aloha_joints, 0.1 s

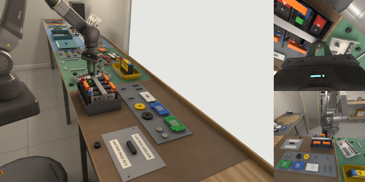R joints 4 34 100 0 47 -25, 480 -93 975, 0 0 -100, -37 93 0, 26. Torso joints 519. Base. Camera -27 -1010 1433, 60 64 -48, 75 -66 8
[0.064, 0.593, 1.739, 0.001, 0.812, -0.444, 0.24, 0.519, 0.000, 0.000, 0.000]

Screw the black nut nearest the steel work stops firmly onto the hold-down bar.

[0.060, 0.591, 1.742, -0.008, 0.807, 0.091, 0.00, 0.519, 0.000, 0.000, 0.000]
